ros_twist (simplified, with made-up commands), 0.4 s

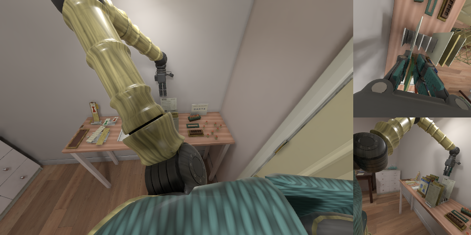R 228 -852 275, -3 17 -99, -15 97 17, 18. Head -85 41. Camera 58 -85 714, 7 -75 -66, -100 -9 0

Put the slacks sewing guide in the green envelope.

twist: {linear: {x: -0.088, y: -0.016, z: -0.074}, angular: {x: 0.03, y: -0.01, z: 0.00}}
gripper: {position: 0.018}
head: {pan: 0.00, tilt: 0.00}
